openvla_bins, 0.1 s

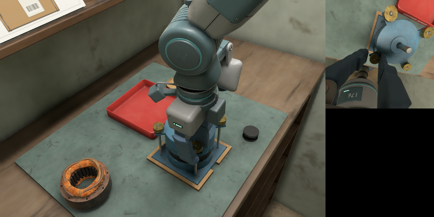R 74 68 556, 13 65 74, 57 -67 48, 31. Camera 545, -6 -74 -66

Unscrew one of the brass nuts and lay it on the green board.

130 128 128 130 148 145 109
